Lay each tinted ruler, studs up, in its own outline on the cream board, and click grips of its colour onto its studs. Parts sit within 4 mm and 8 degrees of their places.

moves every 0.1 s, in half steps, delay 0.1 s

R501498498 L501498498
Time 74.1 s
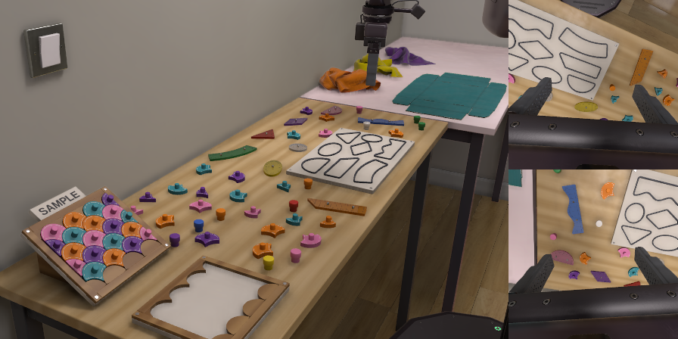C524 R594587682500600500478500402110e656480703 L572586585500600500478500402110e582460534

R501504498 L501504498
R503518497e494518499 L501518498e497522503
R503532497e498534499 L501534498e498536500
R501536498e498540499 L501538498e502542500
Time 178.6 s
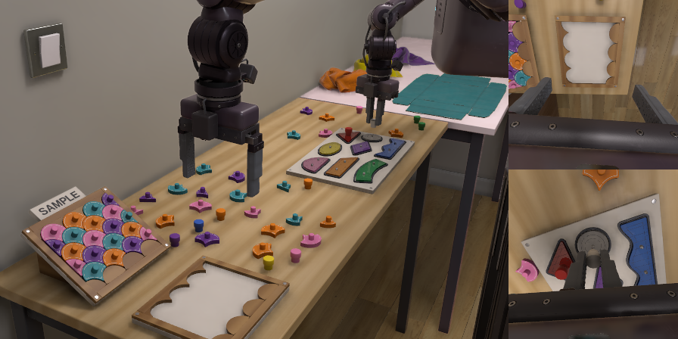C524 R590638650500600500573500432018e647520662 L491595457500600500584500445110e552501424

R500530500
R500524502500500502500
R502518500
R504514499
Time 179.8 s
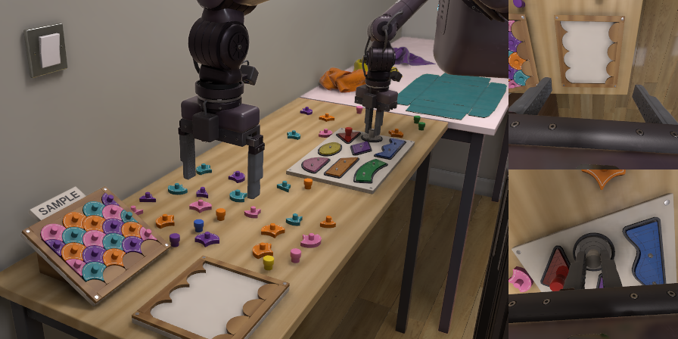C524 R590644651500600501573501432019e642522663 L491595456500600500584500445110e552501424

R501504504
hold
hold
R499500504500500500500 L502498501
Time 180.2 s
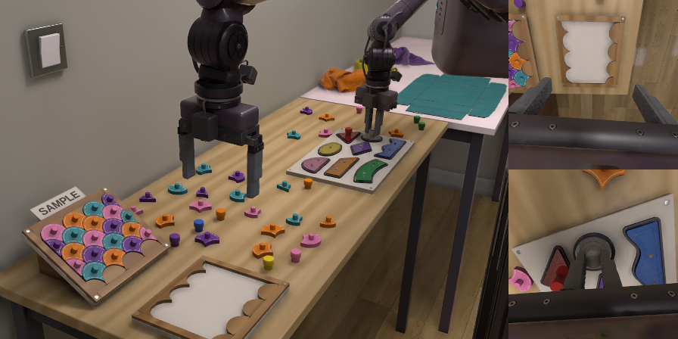C524 R590644651500600501573501432019e642521663 L491595456500600500584500445110e552501424

R500496502
hold
hold
hold
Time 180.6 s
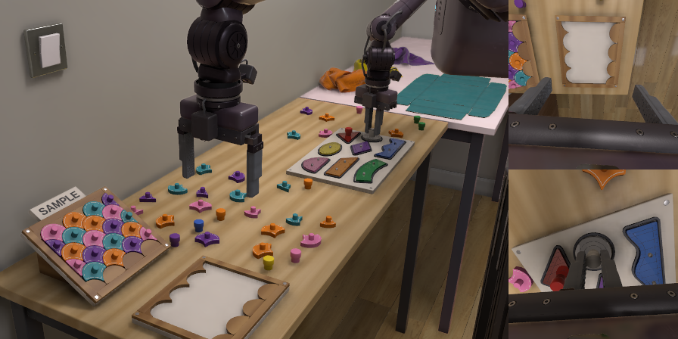C524 R590644651500600500574500432019e642521663 L490595457500600500584500445110e552501423

R500494502
hold
R500496502
hold
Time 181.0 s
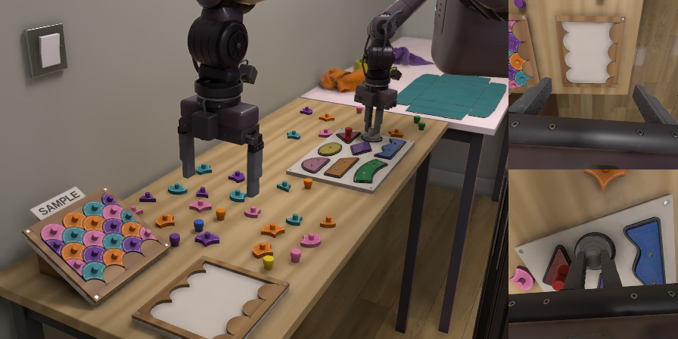C524 R590643651500600501573501432019e643521663 L490595457500600500584500445110e552501423

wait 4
R504498499
hold
hold
hold
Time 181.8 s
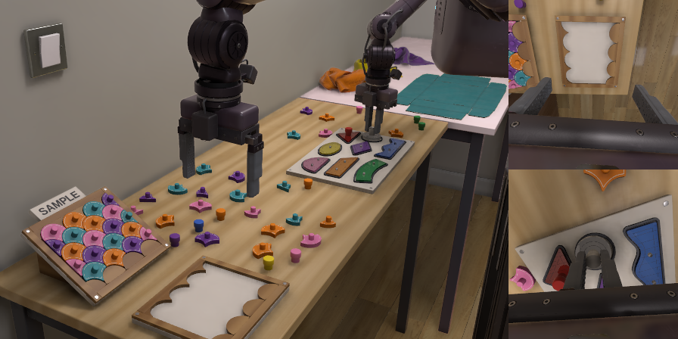C524 R590643651500600501573501432019e643521663 L491595457500600500584500445110e552501423

R501508498
R501514498498500500515
R502510501
hold
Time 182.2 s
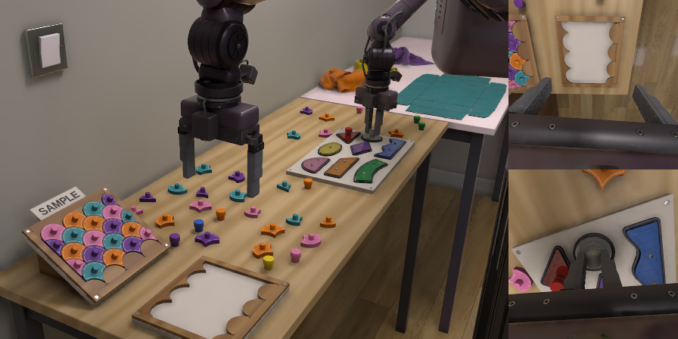C524 R590644651499600500574500432018e642521663 L491595456500600500584500445110e552501424

hold
hold
hold
hold
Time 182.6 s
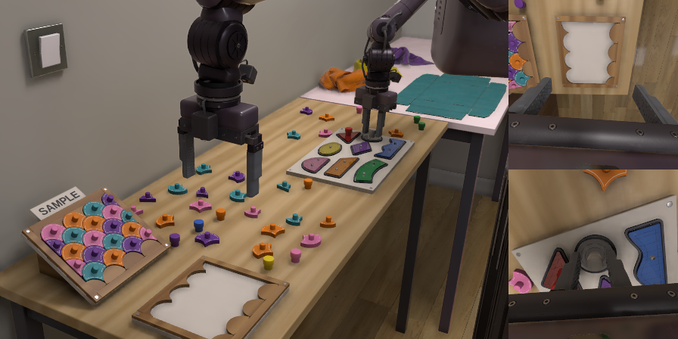C524 R590645651500600500573500432034e641521663 L490595457500600500584500445110e552501424

hold
hold
R502482500
R501464506
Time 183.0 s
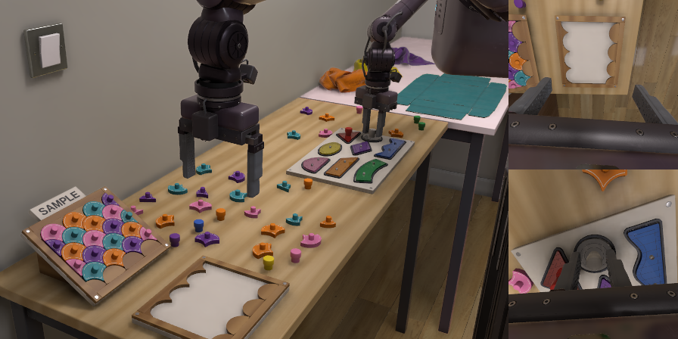C524 R590643651500600500573500432034e643521663 L490595457500600500584500445110e552501423

R502462536
R505470573
R506484595
R504494604
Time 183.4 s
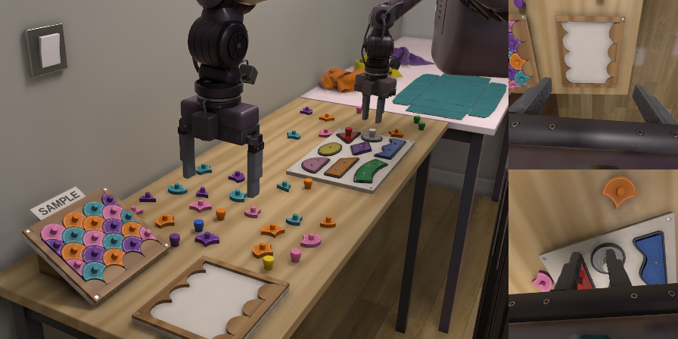C524 R591637665499600500573500432034e648519661 L491595456500600500584500445110e552501423

R505498608
R505498608
R505498608
R506498605
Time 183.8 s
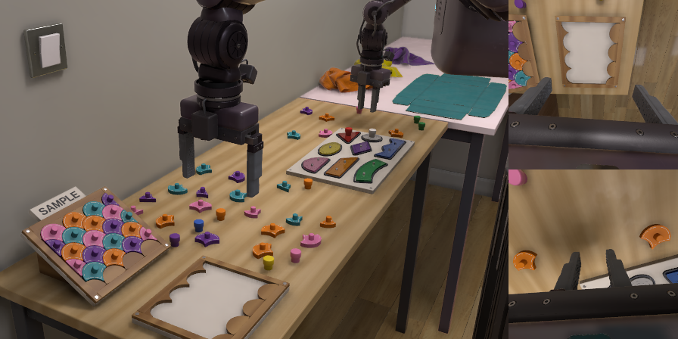C524 R591637689500600499573500432034e643520663 L490595457500600500584500445110e552501424

R506500603
R505502601
R504504589
R504506571
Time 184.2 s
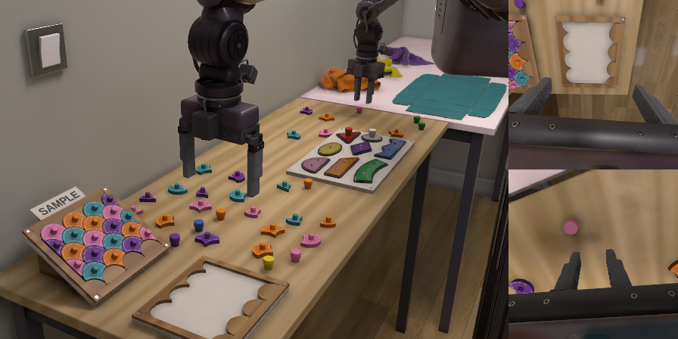C524 R592638711499600499574500432034e632523666 L491595457500600500584500445110e552501423

R503510547
R504512526
R504506509
hold
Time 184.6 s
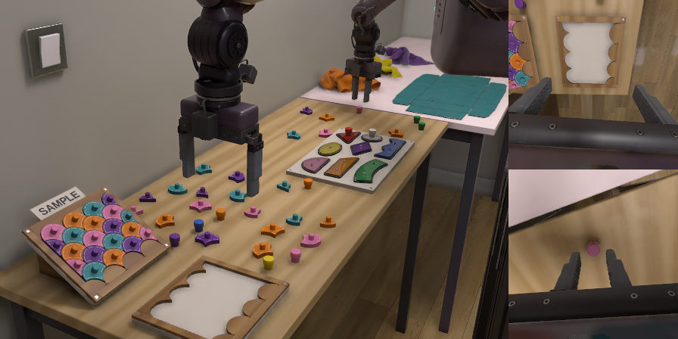C524 R592640719499600499574500432034e625526666 L490595457500600500584500445110e553501423

hold
R502498500
hold
R501498498
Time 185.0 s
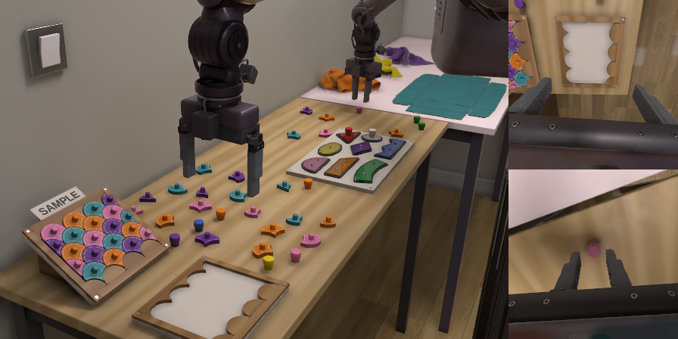C524 R592640719500600500573500432034e625526666 L491595457500600500584500445110e552501423

R501500498
R501512498502500500500
R501524496
R499528496
R501528498
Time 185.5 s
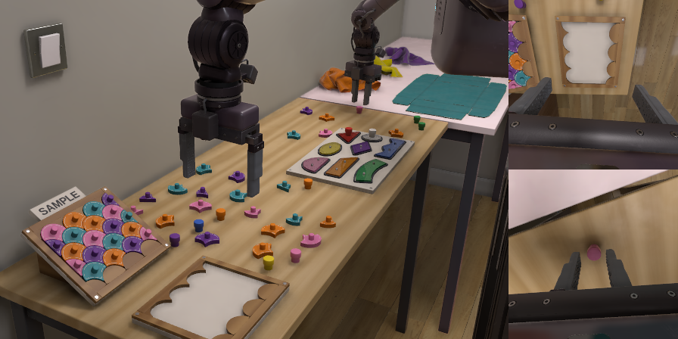C524 R592644718500600500573500432034e623528666 L491595457500600500584500445110e552501423

R501520498
R501512498
hold
hold
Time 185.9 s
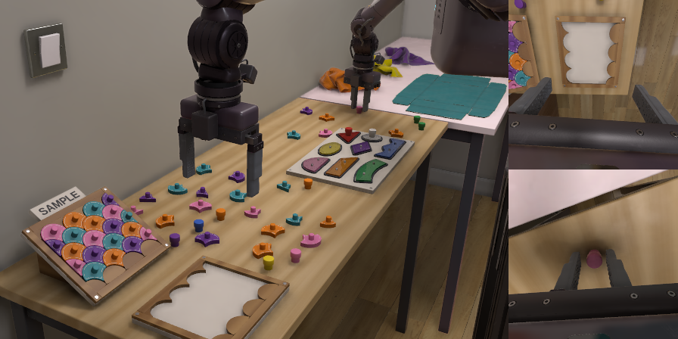C524 R592649718500600500574500432034e621530666 L491595457500600500584500445110e553501423

R502496500500500500466
hold
R501498498
hold
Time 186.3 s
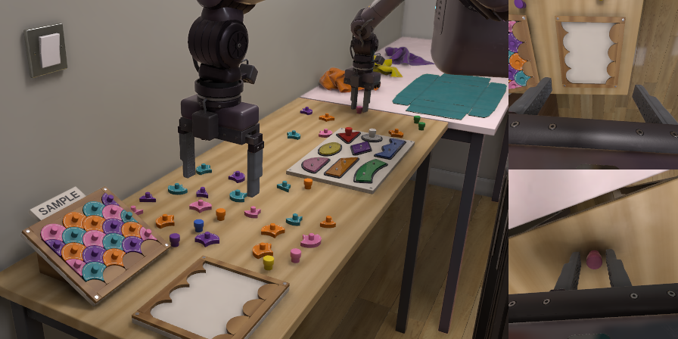C524 R592648719500600500574500432034e621530666 L491595457500600500584500445110e552501423

hold
hold
hold
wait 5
R501480496
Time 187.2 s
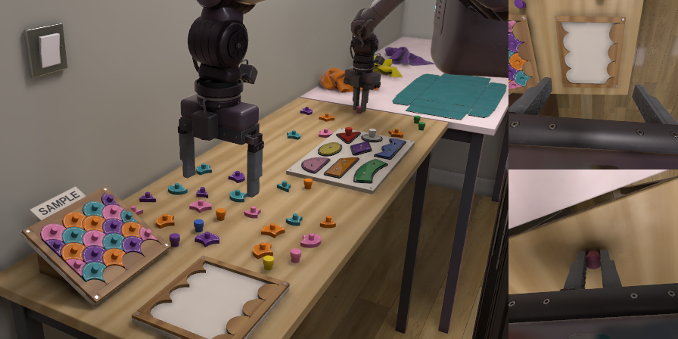C524 R592648718500600500574500432018e621530666 L491595457500600500584500445110e552501423

R499460494
R492444475
R485438452
R475454428
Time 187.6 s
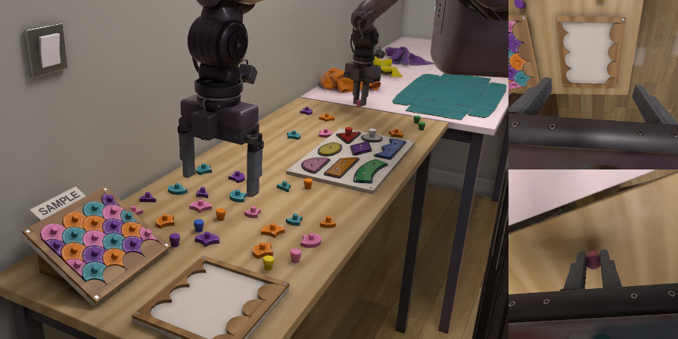C524 R591639715500600501573501432018e630524666 L490595457500600500584500445110e553501423

R467476409
R461492402
R458498401
R460500400
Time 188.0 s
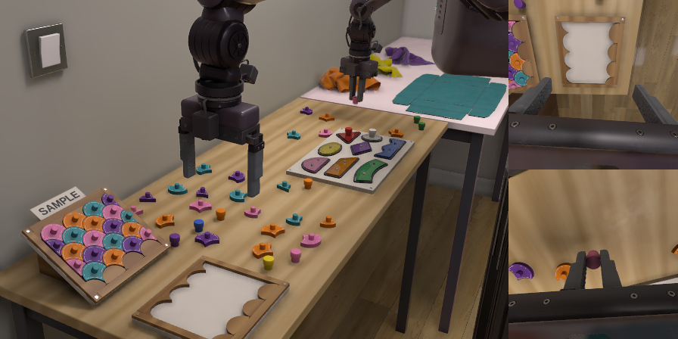C524 R583635696500600501574500432018e636521665 L491595457500600500584500445110e552501423

R462498400
R464500399
R462500400
R460500400
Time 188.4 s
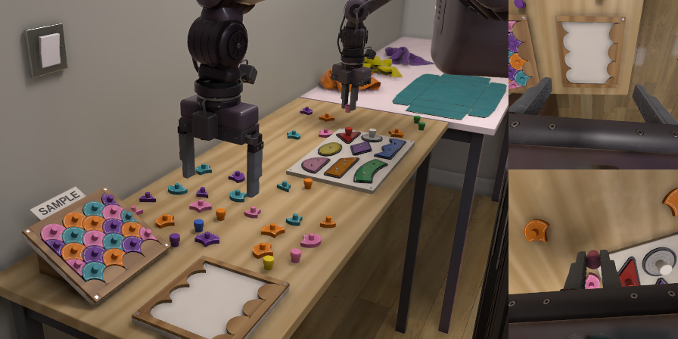C524 R574635674500600501574500432018e633522665 L491595457500600500584500445110e552501423

R463500402
R462498400
R460498400
R463500402e433516503
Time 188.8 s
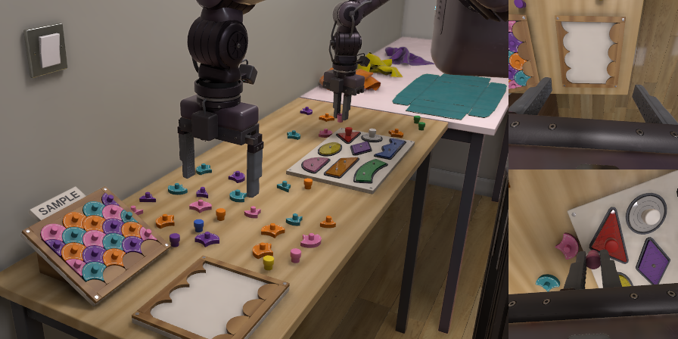C524 R565635652500600501574500432018e624525666 L490595457500600500584500445110e552501423

R463500402e426516499
R461498404e421518494
R465500401e413520487
R463500402
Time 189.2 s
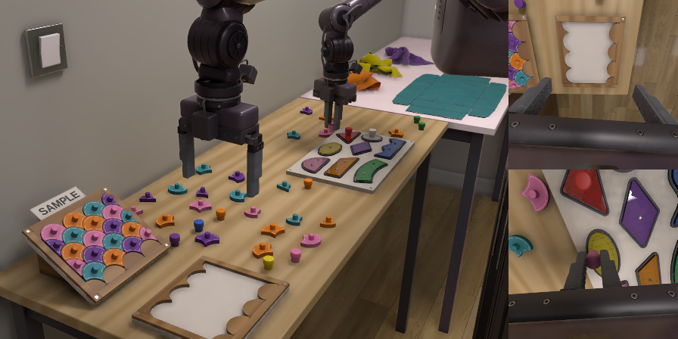C524 R556635630500600501574500432018e607529665 L490595457500600500584500445110e553501423

R464500406
R469502419
R475504436
R484504457
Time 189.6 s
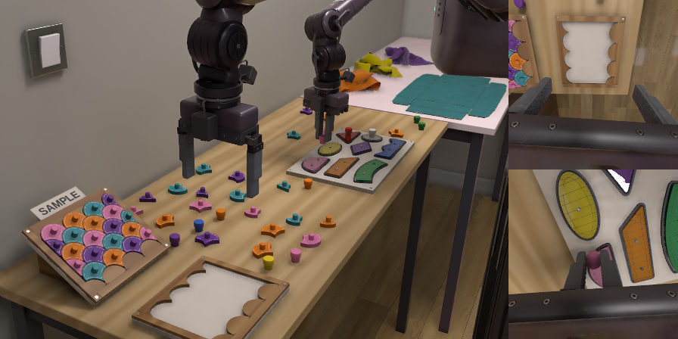C524 R548636611500600501574500432018e591534660 L490595456500600500584500445110e553501423

R492504473
R497504488
hold
hold
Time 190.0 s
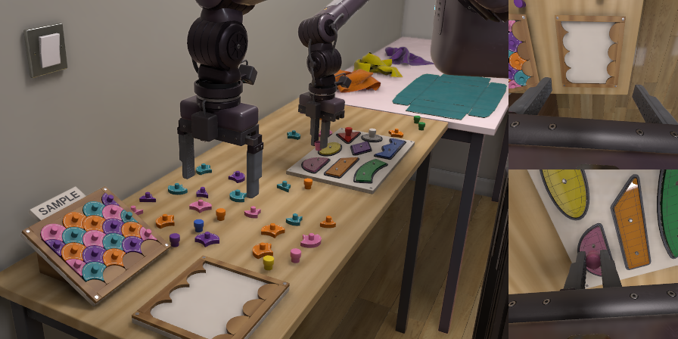C524 R546637605500600501574500432018e587536658 L490595456500600500584500445110e553501423

hold
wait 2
R503500503
hold
hold
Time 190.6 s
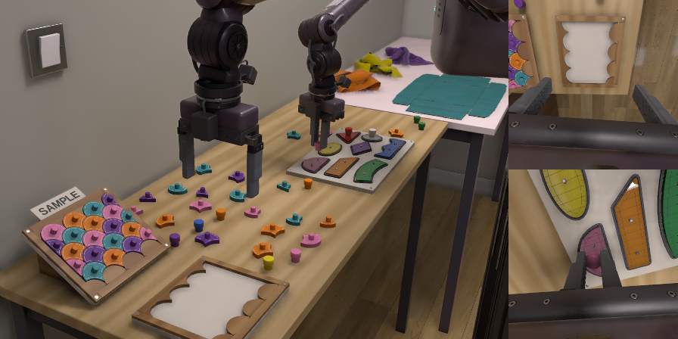C524 R546637606500600500574500432018e588535658 L490595456500600500584500445110e553501423

hold
R504514501
R505526503
R505528503
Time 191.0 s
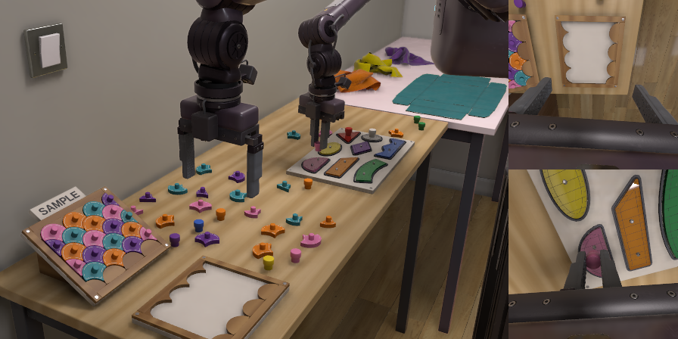C524 R547639606500600500574500432018e588537658 L490595456500600500584500445110e553501423

R502522501
R502516500
R502514500
R502516501
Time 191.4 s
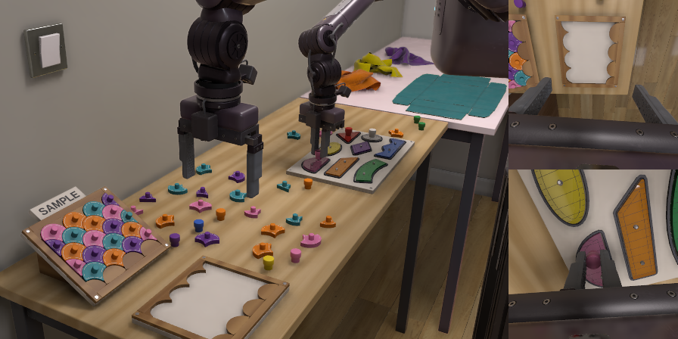C524 R547644606500600500574500432018e587539657 L490595456500600500584500445110e553501423

R502522501
R502528501
R505532503e490510492
Re490506494
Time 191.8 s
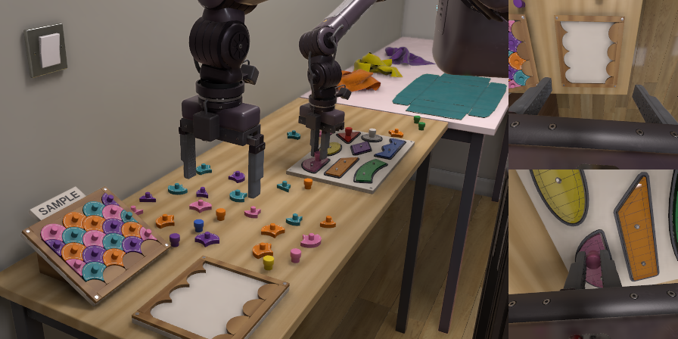C524 R547644606499600501574501432018e587539657 L491595456500600500584500445110e552501424

hold
R503516505
R503502505
R503496503
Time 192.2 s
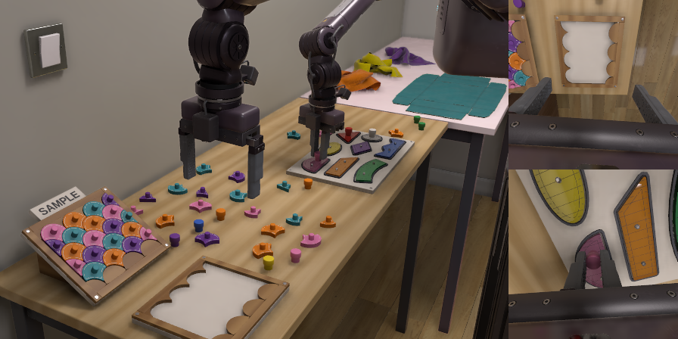C524 R547644606500600500574500433018e587538657 L490595456500600500584500445110e552501424

R503492503
hold
hold
hold
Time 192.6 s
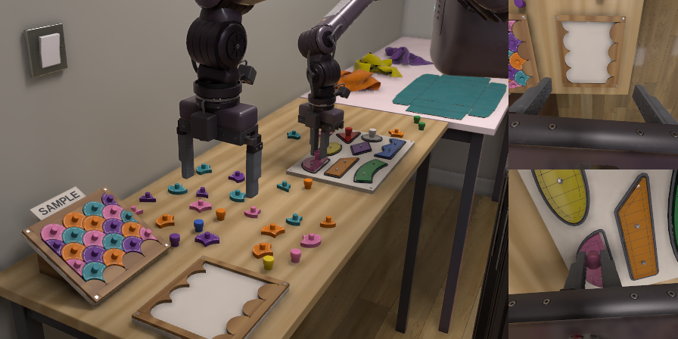C524 R547643606500600500574500432018e587538657 L490595456500600500584500445110e553501423

hold
R502504500
R502508500500500500516
R502506501
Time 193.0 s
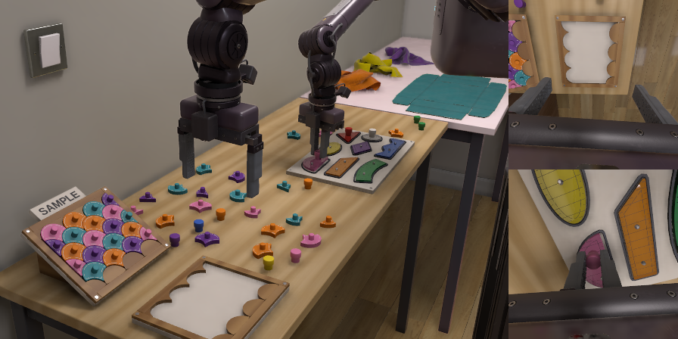C524 R547644606500600500574500432018e587538657 L490595456500600500584500445110e553501423

hold
R503502503
hold
hold
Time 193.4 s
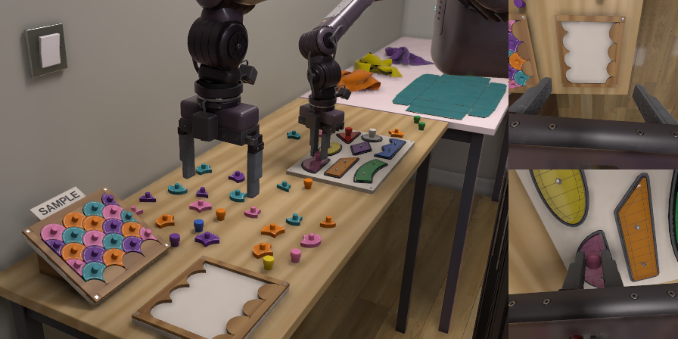C524 R547645606500600500574500432034e587538657 L490595456500600500584500445110e553501423

hold
hold
hold
R502484500
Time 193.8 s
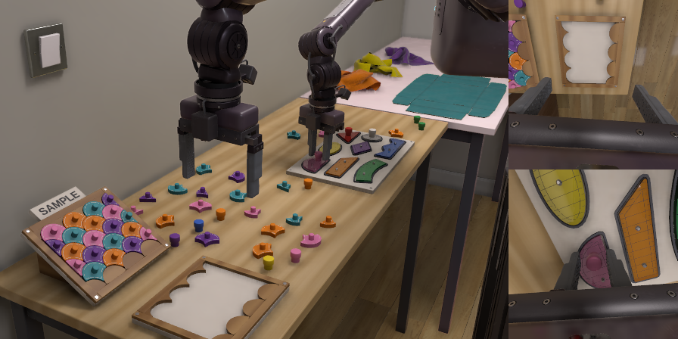C524 R547645606500600501574500432034e587538657 L490595456500600500584500445110e553501423

R501470496
R494466475
R486468448
R478478425
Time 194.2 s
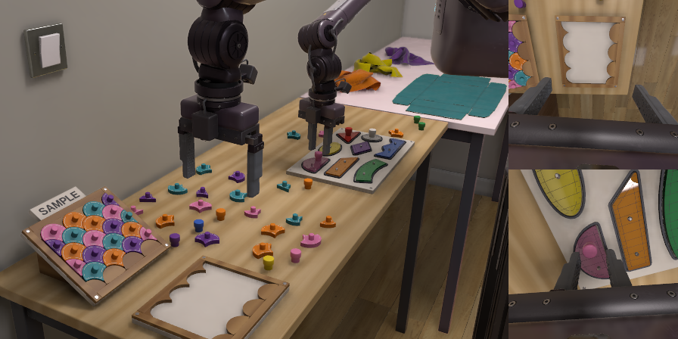C524 R544637598500600500574500432034e583537655 L491595457500600500584500445110e553501423

R476492413
R476500413e429516441
R479502419
R482504430
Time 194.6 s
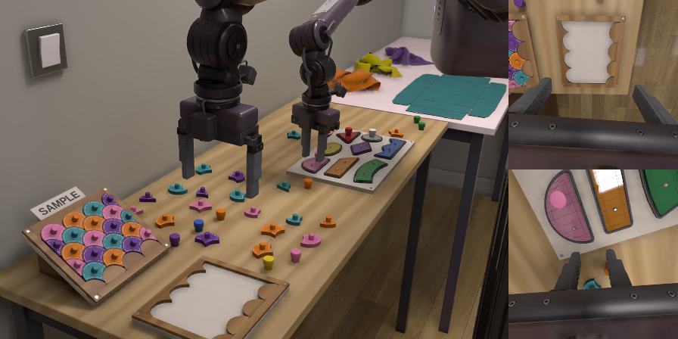C524 R539637581500600501574500432034e569541643 L490595456500600500584500445110e553501423

R487510445
R492512467
R496512484
R501508496
